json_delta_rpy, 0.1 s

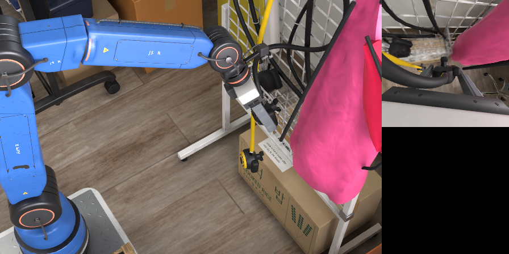R 41 -682 769, -30 -33 -90, -93 31 19, 77. Camera -707 -51 2130, 50 -27 -82, -53 -85 -5

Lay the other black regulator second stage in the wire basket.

{"arm": {"position": {"x": 1.8, "y": -17.1, "z": 0.6}, "rotation": {"roll": -0.5, "pitch": -1.8, "yaw": 2.5}, "grip": 0.53}}
